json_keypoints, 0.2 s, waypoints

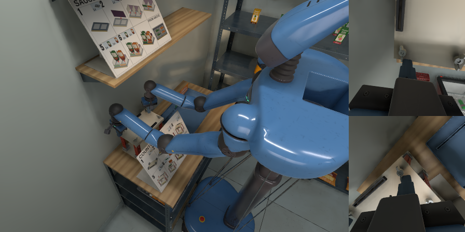R 680 -32 1034, 14 0 -99, -56 -82 -8, 0. L 708 225 1034, 13 0 -99, -98 12 -13, 0. Base. Camera 54 691 1984, 35 -59 -73, -85 -53 2
{"right": {"points": [663.6, -31.5, 1153.1, 686.0, -23.6, 1035.1, 674.7, -40.1, 1033.5]}, "left": {"points": [691.5, 225.3, 1152.5, 697.7, 226.3, 1032.2, 717.4, 223.8, 1034.9]}, "base": [0.0, 0.0, 0.000]}

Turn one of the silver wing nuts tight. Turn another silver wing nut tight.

{"right": {"points": [679.4, -10.4, 1153.1, 702.1, -1.9, 1035.1, 690.7, -18.5, 1033.5]}, "left": {"points": [718.3, 218.6, 1152.4, 725.3, 219.8, 1032.2, 744.9, 217.3, 1035.0]}, "base": [-0.3, 0.1, -0.001]}
